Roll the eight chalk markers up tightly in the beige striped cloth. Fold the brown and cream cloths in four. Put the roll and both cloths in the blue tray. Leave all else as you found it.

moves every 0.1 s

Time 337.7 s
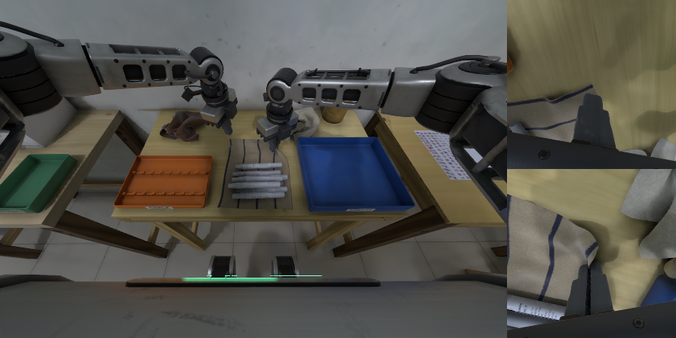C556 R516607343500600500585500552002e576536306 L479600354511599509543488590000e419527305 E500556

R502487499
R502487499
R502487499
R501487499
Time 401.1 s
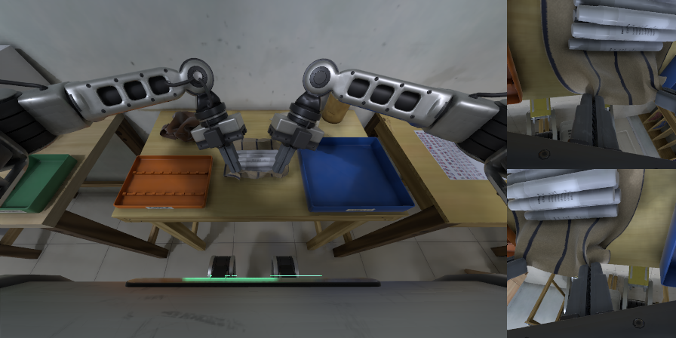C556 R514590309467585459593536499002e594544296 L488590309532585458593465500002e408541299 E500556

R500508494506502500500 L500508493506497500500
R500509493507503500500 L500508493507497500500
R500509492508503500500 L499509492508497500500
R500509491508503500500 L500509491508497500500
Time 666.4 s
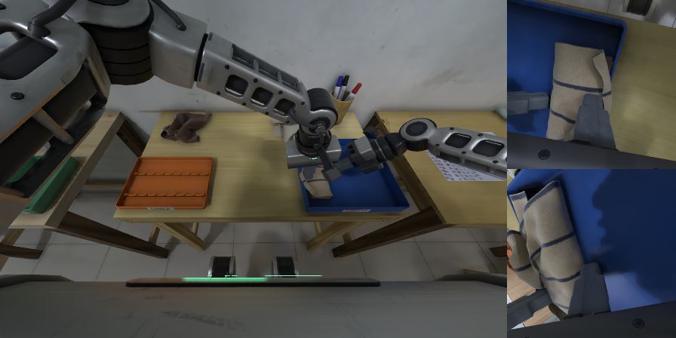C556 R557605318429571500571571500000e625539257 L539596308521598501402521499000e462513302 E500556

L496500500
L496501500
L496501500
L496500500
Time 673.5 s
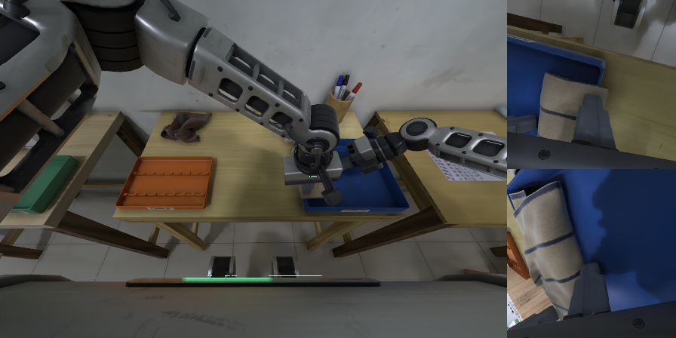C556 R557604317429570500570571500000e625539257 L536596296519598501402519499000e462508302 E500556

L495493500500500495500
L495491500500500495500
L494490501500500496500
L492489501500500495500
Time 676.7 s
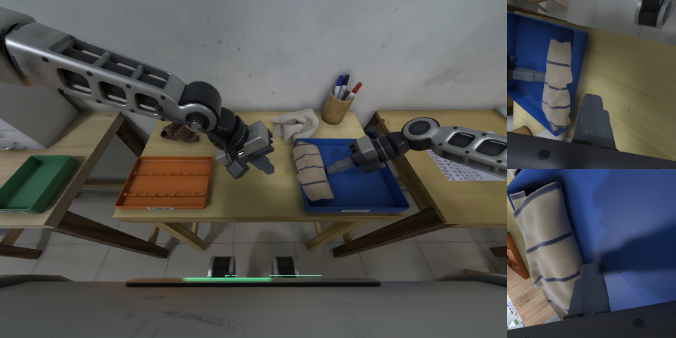C556 R558604317429571500571571500000e625538257 L512583303558582500418558499000e414509296 E500556

R501500501
hold
R501500500
hold
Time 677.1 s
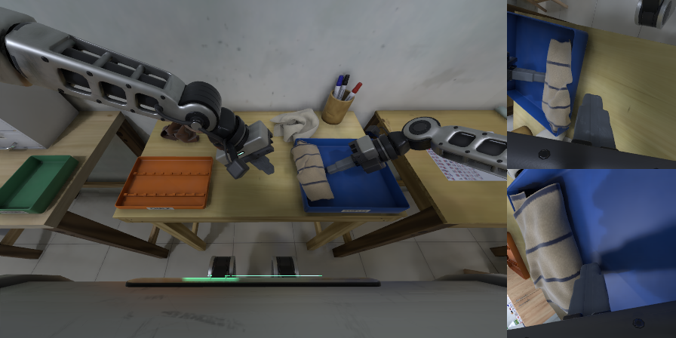C556 R559604318429571500571571500000e625538257 L512583303558582500418558499000e414509296 E500556

hold
R501500500
hold
R501500500
R501500500
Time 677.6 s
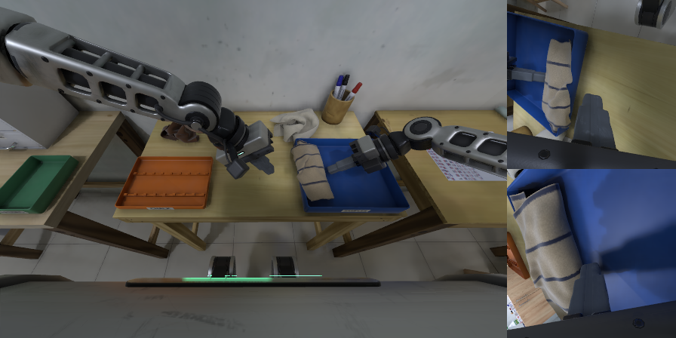C556 R559604318429571500571571500000e626538257 L512583303558582500418558499000e414509296 E500556

R502500500
R501500500
hold
hold
R506497500500500499540 L498500502500500501540
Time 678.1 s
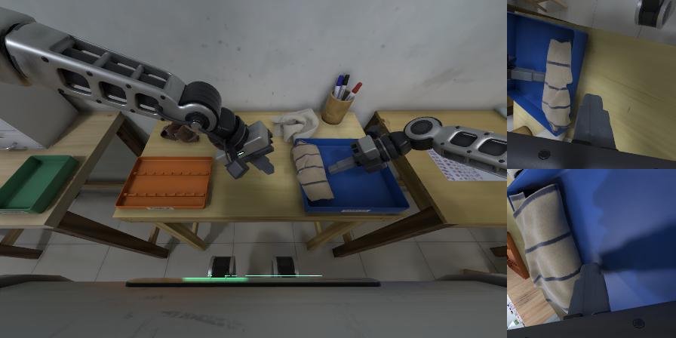C556 R559604317430571500571570500000e626538256 L512583303557582500418557499000e414509296 E500556

R512494500500500498540 L495499503500500502540
R514491501500500498540 L493498506500500502540
R513495499499500497523 L493498508500500502532
R509492501 L493498510500500503500
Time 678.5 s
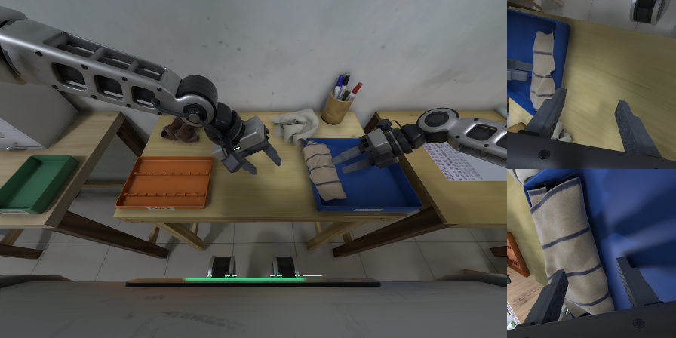C556 R565599318432573500573568500060e627536255 L509582306555584500416555499060e413508296 E500556

R505487501500500497500 L491497512500500503500
R499477506500500493500 L488495516500500503500
R496470511500500488500 L485495519500500504500
R493465517500500487500e495488519 L483494525500500505500
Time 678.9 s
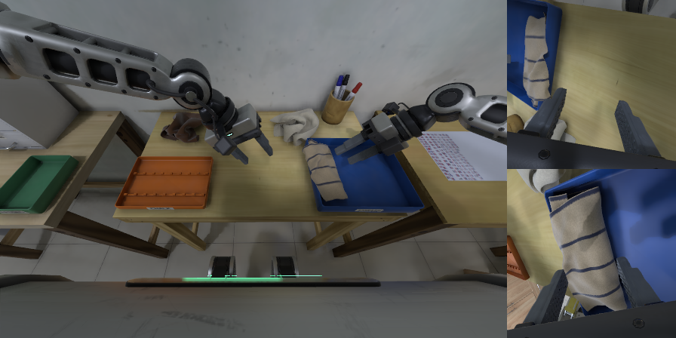C556 R564589321441581500581559500060e627533256 L503580313550587500413550499060e411508294 E500556

R490462521500500487500e491488527 L482493529500500505500
R488468523500500487500e486492533 L484494531500500505500
R487477523499500487500 L488496530500500505500
R486488522500500487500 L492498527500500504500
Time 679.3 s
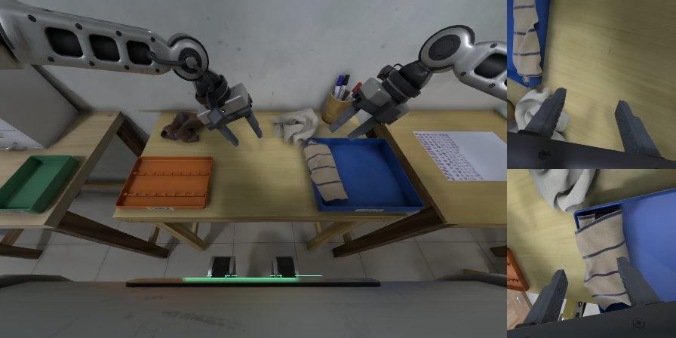C556 R559576331458591500591542500060e622529268 L497578326544590500410544499060e411508294 E500556

R485496521500500488500 L494500525500500504500
R483500520500500488500 L496500524501500504500
R482501520500500488500 L497500524501500503500e513499506
R480500520500500489500 L497500524500500503500
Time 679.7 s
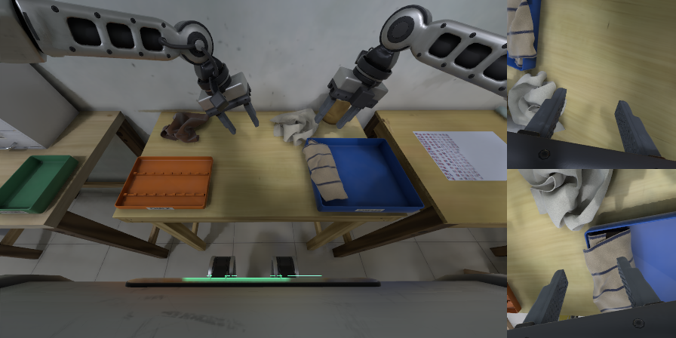C556 R552576338473596500596527500060e612527282 L495577335540592500408540499060e415509297 E500556

R478500521500500489500 L497500524500500504500
R477500521500500488500 L499501522500500504500
R477500519501500489500 L499500520501500503500
R485500512501500493500 L499500512
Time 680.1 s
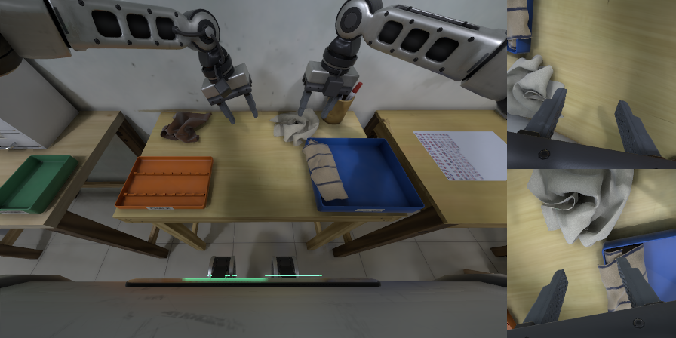C556 R543576347489599500599511500060e597525294 L494577345535594500406535500060e421510299 E500556

L500500504
hold
hold
R497501503500507500472 L498500498500499501500
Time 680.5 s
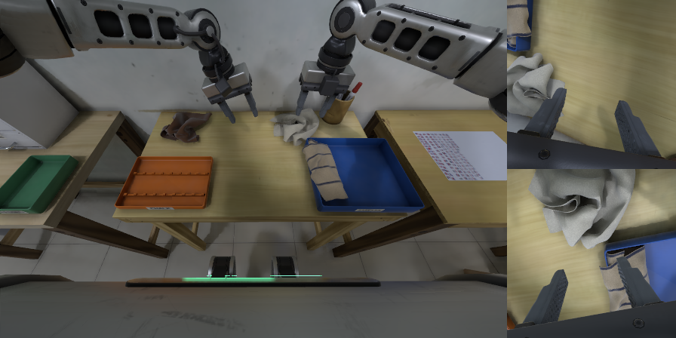C556 R541576348491600500600509500060e595525295 L494577346535594501406535500060e422510300 E500556

R494502505499514499500 L496500495
R493503506499517499500 L494501494
R493503506499517499500e490497506 L494501495
R493504506499518499500 L495500495500500501500
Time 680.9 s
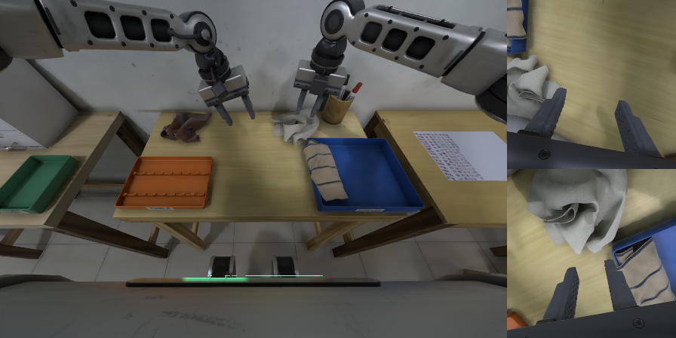C556 R538577351493600501596507474032e592525297 L492578343534594501406534499060e419510299 E500556

R492504506500518499500 L495500494
R492507506500517498500 L494501494
R493507506499517498500 L494501494
R493507506499517499500 L494501494500501501500
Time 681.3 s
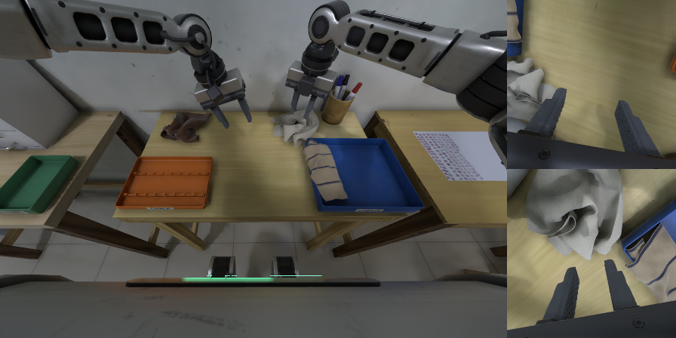C556 R535580353496600501586504450032e587525300 L490578341533594501406533499060e417509297 E500556

R493507506500518499500 L494501494
R492508506500518499500 L494501494
R493509505499517499500 L494501495
R493509505499517499500 L494501495499500501500
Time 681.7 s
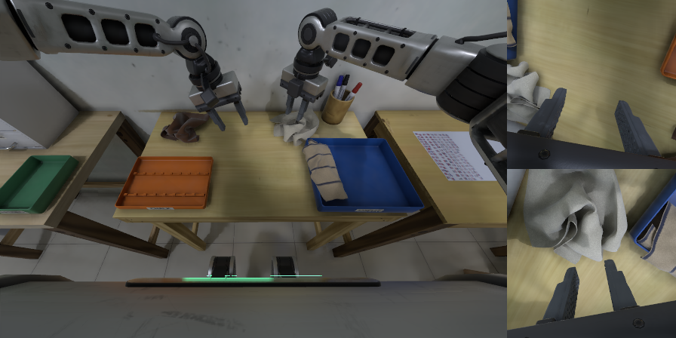C556 R532584356498600501570502429032e582527301 L487579338532595501405532500060e414509296 E500556

R493509506499517499500 L493501494
R492509506500517499500 L493501493500500501500
R492509505500517498500e488501503 L493501494
R493510505500517499500e487501504 L494500495500500501500e495496496
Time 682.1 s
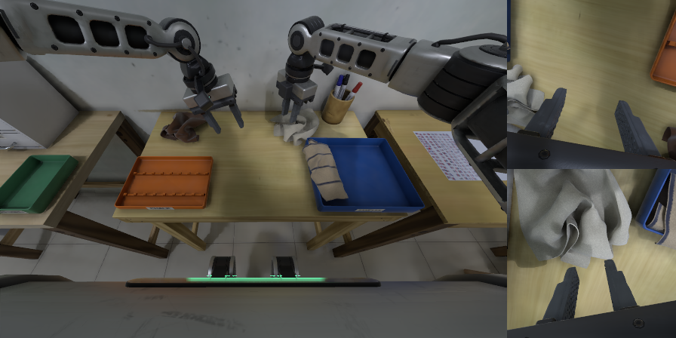C556 R528590362500600500552500414032e575532307 L483582340531595500405531501060e409511300 E500556

R493511506500518500500 L494501495e497494497
R493512505500518500500 L493501494500500502500e496495497
R492515505500517500500 L493502494
R492515505500517500500 L493501495500500502500
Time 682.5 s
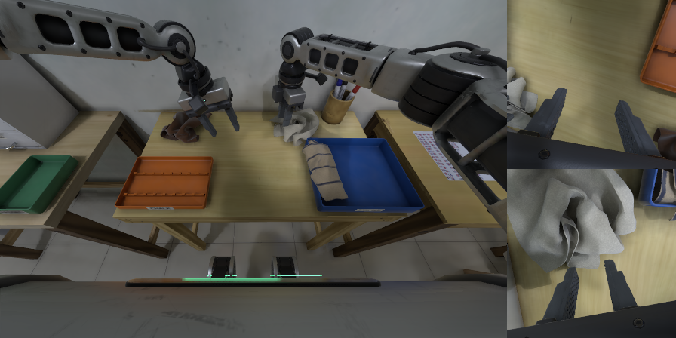C556 R526593360500600500525500403032e571531304 L481579333529596500404529499060e409506293 E500556

R493516505500517500500 L493502494500500502500
R492517505500517500500 L492502494500500502500
R493516504500516500500 L492502494
R495510502501510500500 L495501497500500501500
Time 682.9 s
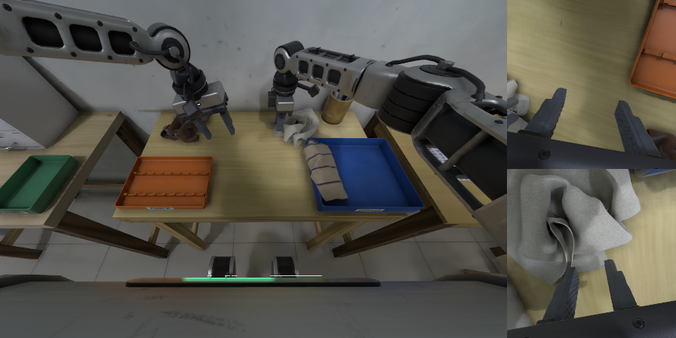C556 R523600362500600499502499400032e565535304 L478580331527596501404527499060e407506291 E500556

R499503501501504500500 L499500499
hold
hold
R500504501
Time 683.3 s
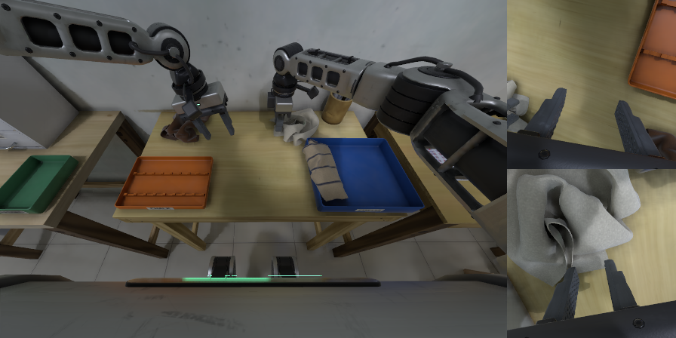C556 R522600362500600500500500400032e564535304 L478580331526597501403526499060e407506291 E500556

R500508501
R499510500
R500509500
R500507501
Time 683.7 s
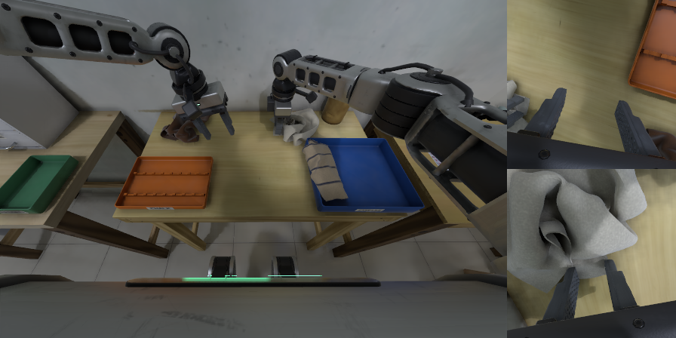C556 R523604363500600500500500400032e563537304 L478580331526597501403526500060e407506291 E500556

R500505501
R499504500
R500504500
R500504500
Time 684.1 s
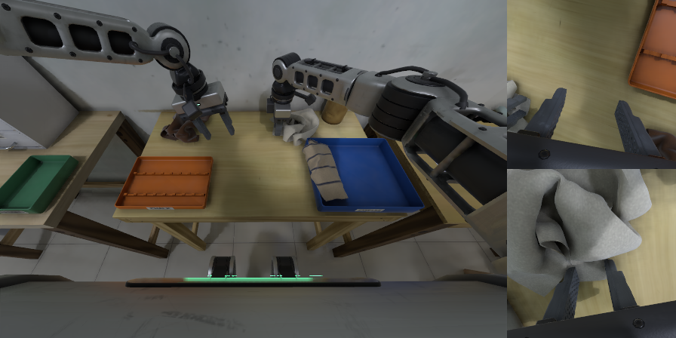C556 R522606363500600500500500400032e562538304 L478580331526597501403526500060e407506291 E500556

R500504500
hold
R500503499
hold
hold
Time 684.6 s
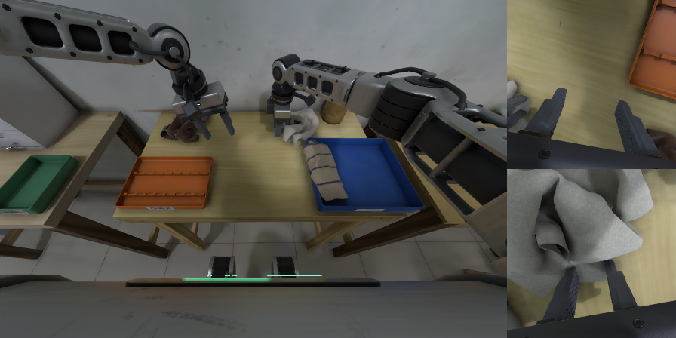C556 R522606363500600501500501400032e562538304 L478580331526597501403526500060e407506291 E500556

R500503500499500500497
hold
R500503499499500500497
hold
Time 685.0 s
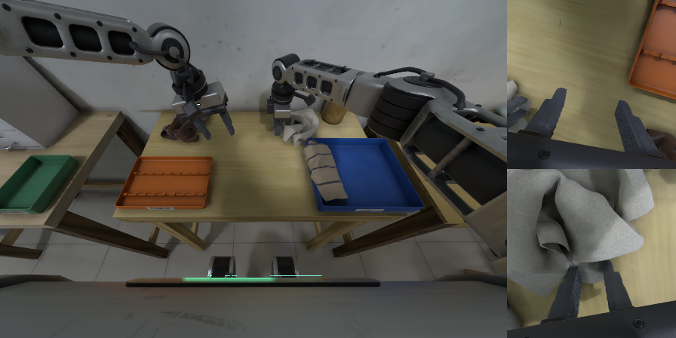C556 R522606363500600501500501400026e562538304 L478580331526597501403526500060e407506291 E500556

R500503498499500500497
hold
R501503499499500500497
hold
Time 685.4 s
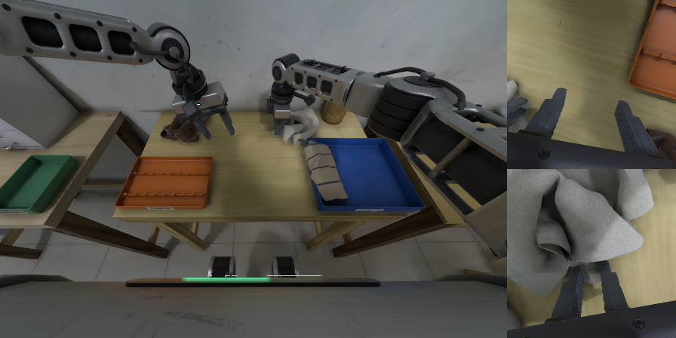C556 R522606363500600500500500400021e562538304 L478580331526597501403526500060e407506291 E500556

R501503499500500500497
hold
R501503499499500500497
hold
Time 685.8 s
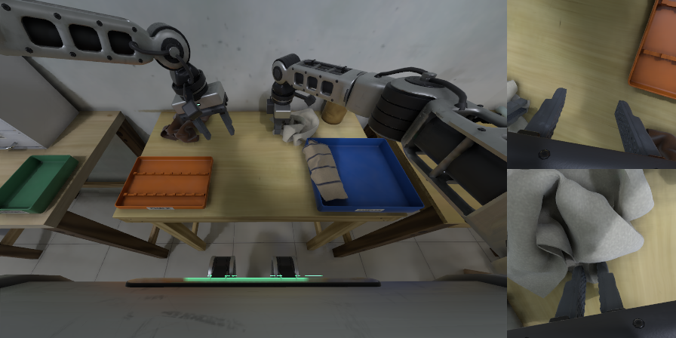C556 R522606363500600501500501400015e562538304 L478580331526597501403526500060e407506291 E500556

R500503499499500500497
hold
R500503499499500500497
hold
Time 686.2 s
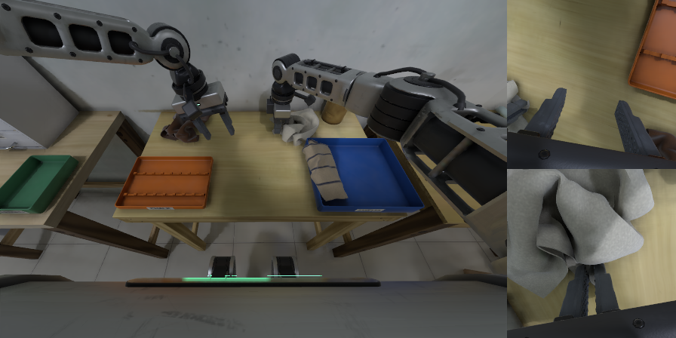C556 R522606363500600500500500400009e562538304 L478580331526597501403526500060e407506291 E500556

R501503498499500500497
hold
R501503499500500500497
hold
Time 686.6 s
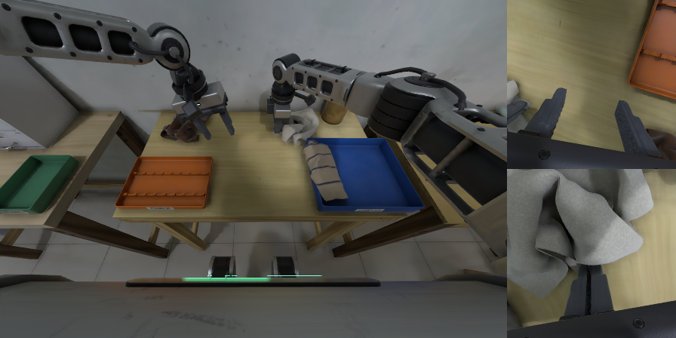C556 R522606363500600501500501400002e562538304 L478580331526597501403526500060e407506291 E500556

hold
R500503499499500500508
hold
hold
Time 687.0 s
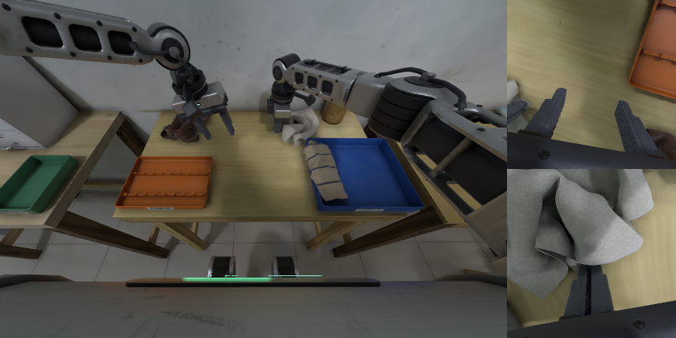C556 R522606363500600500500500400003e562538304 L478580331526597501403526500060e407506291 E500556

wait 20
R501503499500500500490
hold
hold
hold
hold
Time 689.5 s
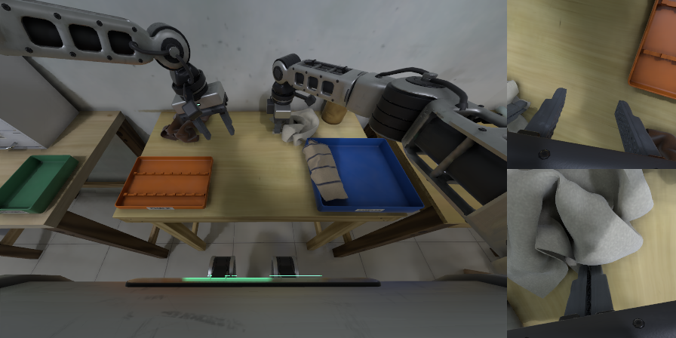C556 R522606363500600501500501400002e563538304 L478580331526597501403526500060e407506291 E500556

R499498499499499500500 L496499501500500499500
R498493498 L492497501500500498500
R496490498500499500500 L490496501500500498500
R495490498500498500500 L489496502500500498500
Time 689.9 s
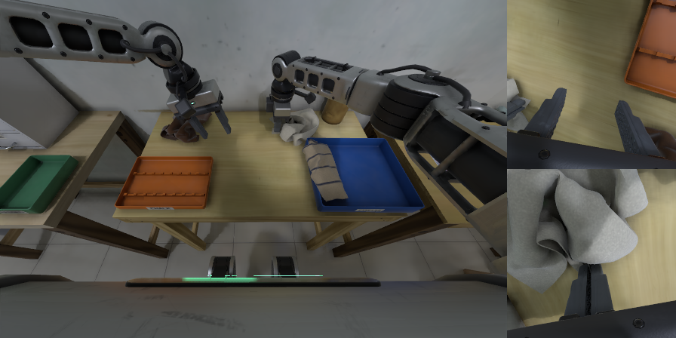C556 R521604362500600500501500400002e563537304 L475579331528596501404528500060e404506290 E500556

R493491497 L487496503500500498500
R491492497500498500500 L485496503500500498500
R488494495500495499500e494494502 L483496503500500497500
R483496493500492500500e493493502 L480496504
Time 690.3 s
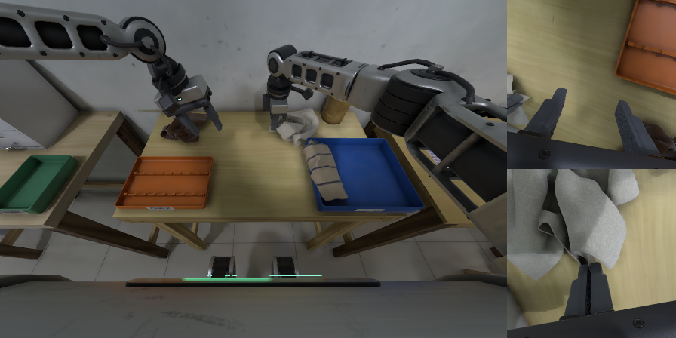C556 R518601361500600500506500400002e562535304 L469577332532595501405532500060e399507286 E500556

R477496491500491500500e490497501 L476495504500500498500
R474496490500491500500e488499500 L473494505500500498500
R472497487499490500500 L473494505500500497500
R474497486500490500500 L475496505
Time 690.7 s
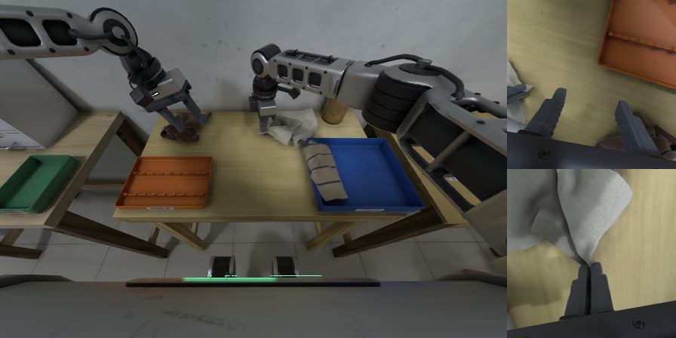C556 R507599356500600500520500402002e557534305 L458575334535594501406535500060e392509280 E500556

R478498485500491500500 L481497504499500498500
R484499485500491500500 L486498504499500498500
R491500484500490500500 L492499504
R497500484500490500500 L496500504
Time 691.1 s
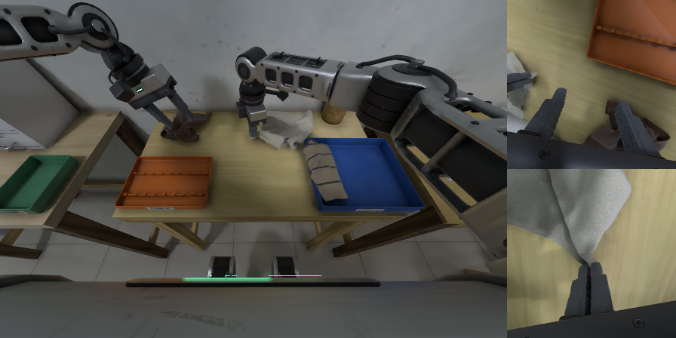C556 R500598349500600501533500406002e556535305 L452574336538593500407538499060e390510278 E500556

R499500483499490501500 L498500503
R498501481499490500500 L499500503
R498500480500490500500 L499500503
R499500479500489500500 L499500502
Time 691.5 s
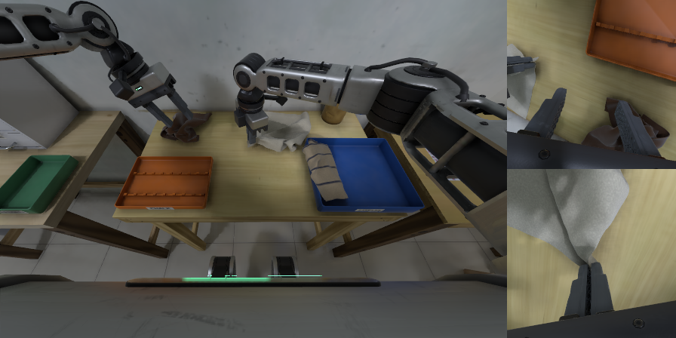C556 R499598341500600500547500412002e561535305 L451574337537593500407537499060e390511278 E500556

R500500478499489500500e510496500 L499500502
R499500477499490500500 L499500502
R499500477500490500500 L499500502
R500501477500490500500
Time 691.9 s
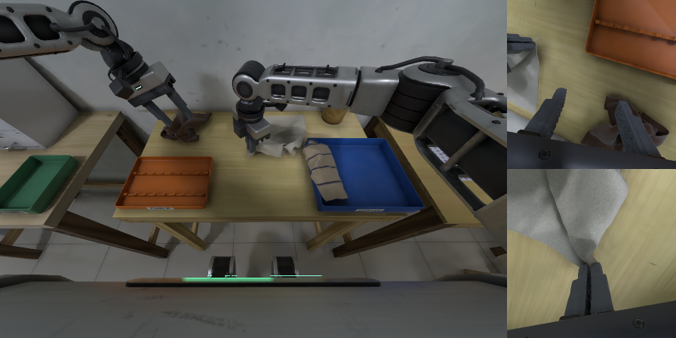C556 R499598332500600500560500420002e565534304 L450574338537593500407537499060e391511279 E500556

R500500485 L500500501
hold
R500500500
hold
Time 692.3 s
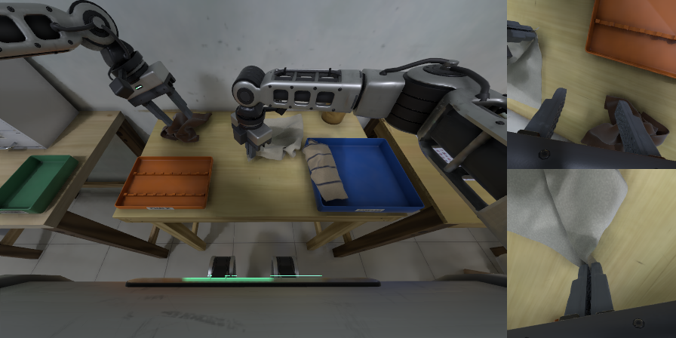C556 R499598328500600500564500423002e567534304 L450574338537593500407537499060e391511279 E500556

hold
R500501492500501500500 L504501501499494501474
R500501484500502500500 L508502502497488503500e507493506
R501501482500502500500 L510502503495486504500e511490509
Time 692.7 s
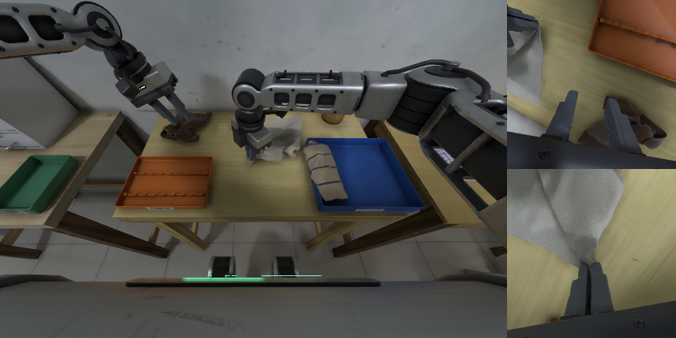C556 R499599326500600500563500423002e568535304 L451574338536593501407536493034e392510280 E500556

R500501482500503500500 L510502503495486504500
R500501482500503500500 L510503503495486504500
R501501483500503500500 L510503503496486504500
R501501484499503500500 L511503503496486504500
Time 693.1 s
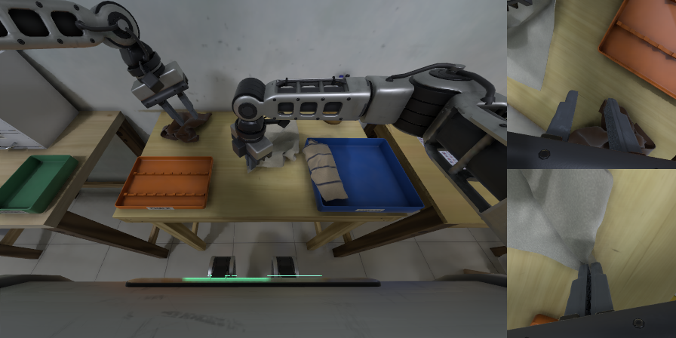C556 R499599317500600501560501420002e570536303 L456575340530596501409528469034e397507284 E500556

R501501484499503500500 L511504503495486504500
R501500484 L511504503496486504500
R502501484500502500500 L512504503497485503500
R502501485500503500500 L513504503497484503500
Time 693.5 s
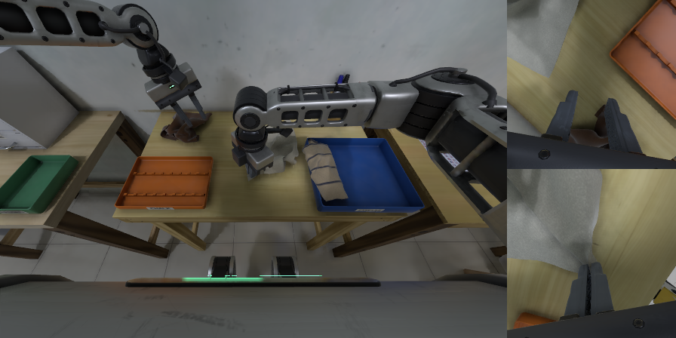C556 R500599310500600500557500418002e571537303 L461577341524597501417521449034e402505288 E500556

R503501486500503500500 L513505503497484503500
R504500486500502500500e502497500 L514506503497484503500
R504500485500502500500 L514506503497484503500e519494510
R504500486500502500500 L514506503497484503500
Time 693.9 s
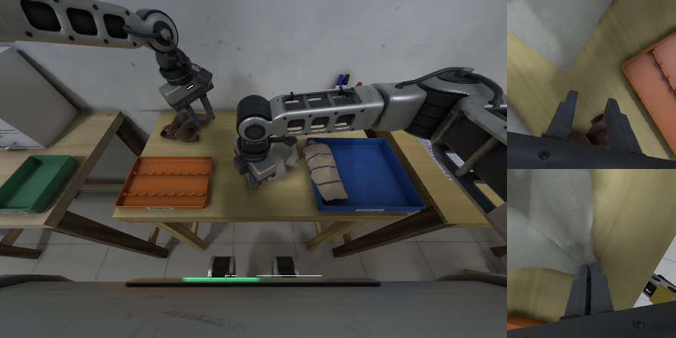C556 R501599304500600500554501416002e573536303 L467579343519598501431514429034e409503292 E500556

R505501487499502500500 L515506504497484503500
R506501487499503499500 L515507504497484503500
R506500488 L514507503497486503500
R503500493500501500500 L509504502498491502500
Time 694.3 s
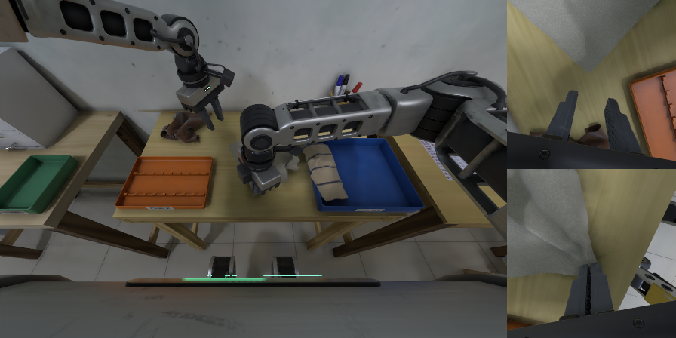C556 R504600299500600500551499414002e575537302 L473582344514599501449508415034e418502296 E500556

R501500498
L500500500
hold
L501500500500499500503
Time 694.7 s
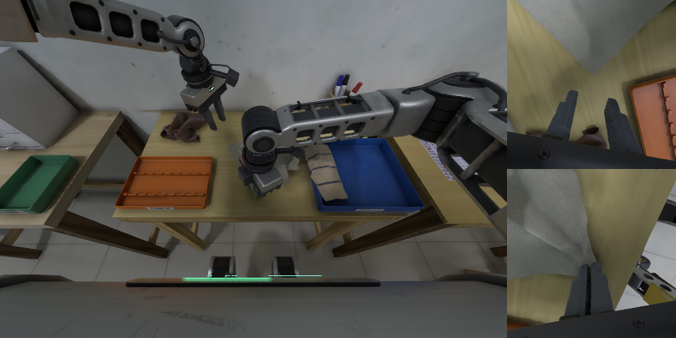C556 R504600298500600499550500414002e576537302 L474583344514599500451507413034e419502297 E500556

L502502499499492501500
L504505497499485503495
L505507496499482504500
L505508496499482504500
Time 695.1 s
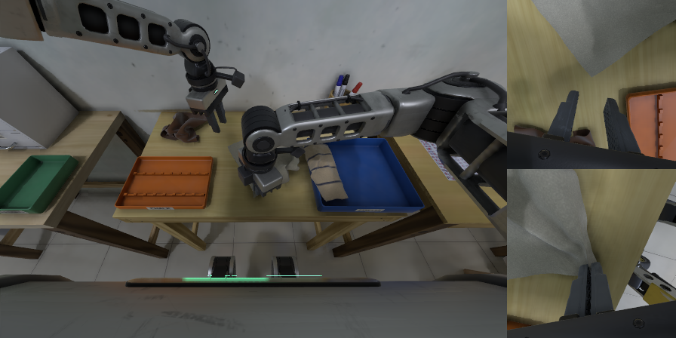C556 R504600298500600500550500414002e576537302 L476584343510599501468504405032e422501297 E500556

L505509497499482503500e510502504
L506511497499481503500e509506505
L506512497499481504500
L506512498499482504500
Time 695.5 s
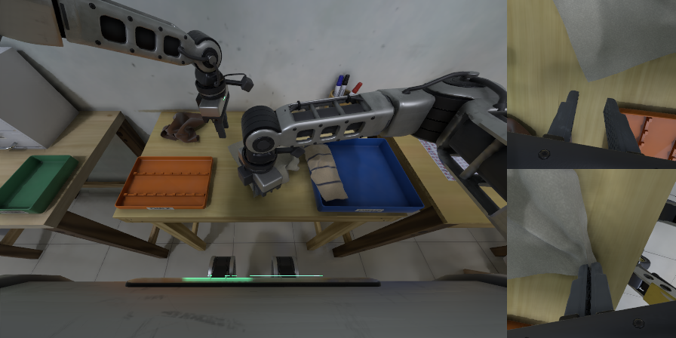C556 R504600298500600500550500414002e576537302 L478589342504600501495502400032e426503299 E500556

L506513497499482503500e510509505
L507514497499481503500e509512505
L508517497499481502500
L509518497499481501500
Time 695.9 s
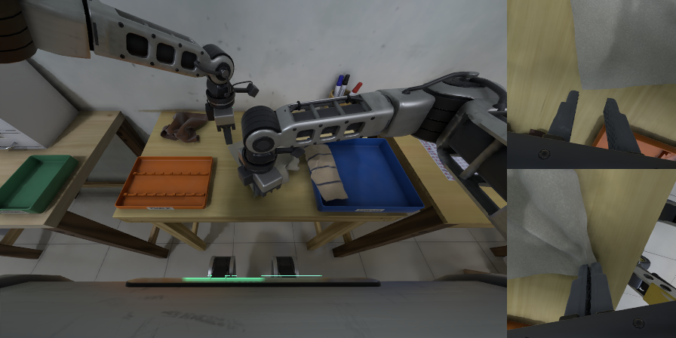C556 R504600298500600500550500414002e576537302 L481595341500600500522500403032e431507301 E500556

L508519497500480500500
L506518498500481500500e502517503
L503515499500489500500
L500512500
